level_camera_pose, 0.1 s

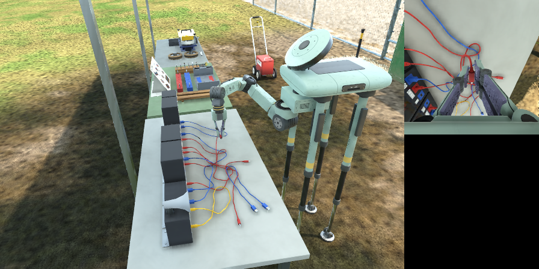R 47 852 1359, 2 99 -16, 100 0 9, 12. Base. Camera 1808, -4 53 85, 100 7 0
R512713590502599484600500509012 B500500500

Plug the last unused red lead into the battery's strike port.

R507713592497599484599500483000
